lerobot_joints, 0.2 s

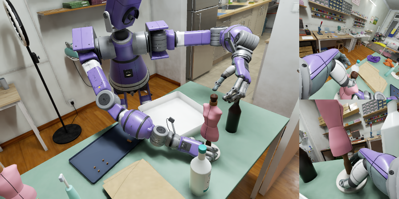R joints 82 -10 -76 41 128 -15 -29, 544 296 27, -21 79 -58, 87 42 26, 61, tips 22 10 124, 21 86 125, 4 87 125, -10 88 121. L joints 116 82 -75 96 116 -50 29, 548 318 309, 7 -72 -69, -99 -11 1, 48, tips 15 -17 124, 21 -81 126, 4 -79 125, -12 -81 122. Torso joints 376. Base. Camera 1063 21 661, -83 7 -55, 15 99 -9
{"right_j1.pos": 81.8, "right_j2.pos": -10.5, "right_j3.pos": -75.9, "right_j4.pos": 40.8, "right_j5.pos": 128.4, "right_j6.pos": -15.1, "right_j7.pos": -29.0, "right_grip.pos": 64, "right_thumb_x.pos": 22.4, "right_thumb_y.pos": 9.9, "right_thumb_z.pos": 123.9, "right_index_x.pos": 20.8, "right_index_y.pos": 85.8, "right_index_z.pos": 125.2, "right_middle_x.pos": 3.9, "right_middle_y.pos": 86.5, "right_middle_z.pos": 125.4, "right_ring_x.pos": -9.9, "right_ring_y.pos": 87.8, "right_ring_z.pos": 120.9, "left_j1.pos": 115.9, "left_j2.pos": 81.9, "left_j3.pos": -75.2, "left_j4.pos": 95.9, "left_j5.pos": 116.3, "left_j6.pos": -49.8, "left_j7.pos": 29.5, "left_grip.pos": 50, "left_thumb_x.pos": 15.0, "left_thumb_y.pos": -17.1, "left_thumb_z.pos": 124.4, "left_index_x.pos": 20.9, "left_index_y.pos": -81.0, "left_index_z.pos": 125.5, "left_middle_x.pos": 4.4, "left_middle_y.pos": -78.6, "left_middle_z.pos": 125.1, "left_ring_x.pos": -12.1, "left_ring_y.pos": -80.6, "left_ring_z.pos": 121.7, "t1.pos": 376.3, "forward.pos": 0.0, "left.pos": 0.0, "turn_left.pos": 0.0}

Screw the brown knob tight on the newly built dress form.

{"right_j1.pos": 81.0, "right_j2.pos": -11.7, "right_j3.pos": -74.7, "right_j4.pos": 38.5, "right_j5.pos": 128.4, "right_j6.pos": -16.3, "right_j7.pos": -30.9, "right_grip.pos": 66, "right_thumb_x.pos": 15.0, "right_thumb_y.pos": 7.7, "right_thumb_z.pos": 123.9, "right_index_x.pos": 20.7, "right_index_y.pos": 85.4, "right_index_z.pos": 125.2, "right_middle_x.pos": 3.7, "right_middle_y.pos": 86.4, "right_middle_z.pos": 124.6, "right_ring_x.pos": -12.6, "right_ring_y.pos": 87.2, "right_ring_z.pos": 121.6, "left_j1.pos": 121.2, "left_j2.pos": 81.2, "left_j3.pos": -75.6, "left_j4.pos": 106.4, "left_j5.pos": 90.2, "left_j6.pos": -56.1, "left_j7.pos": 55.8, "left_grip.pos": 45, "left_thumb_x.pos": 15.0, "left_thumb_y.pos": -18.7, "left_thumb_z.pos": 124.4, "left_index_x.pos": 20.9, "left_index_y.pos": -75.9, "left_index_z.pos": 125.5, "left_middle_x.pos": 4.4, "left_middle_y.pos": -74.9, "left_middle_z.pos": 125.1, "left_ring_x.pos": -12.1, "left_ring_y.pos": -76.5, "left_ring_z.pos": 121.7, "t1.pos": 376.0, "forward.pos": 0.0, "left.pos": -0.1, "turn_left.pos": 0.0}
